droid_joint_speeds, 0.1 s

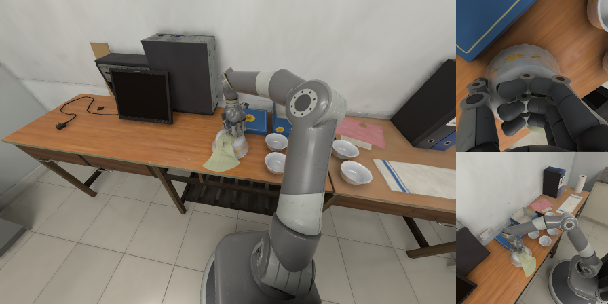R joints 23 38 48 82 -60 99 143, 621 58 814, -14 -9 -99, -83 -54 17, 45, tips 0 -99 173, 30 -28 114, 0 -30 111, -30 -29 111. Torso joints 494. Base. Head -5 48. Camera 18 150 1362, 67 -6 -74, -9 -100 0

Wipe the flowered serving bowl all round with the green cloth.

[-0.03, 0.00, -0.01, -0.03, -0.01, 0.03, -0.01, 0.72, 0.000, 0.000, 0.000, 0.000, 0.000, 0.000, 0.000, 0.000, 0.000, 0.000, 0.000, 0.000, 0.000, 0.000, 0.000, 0.00, 0.00, 0.00]
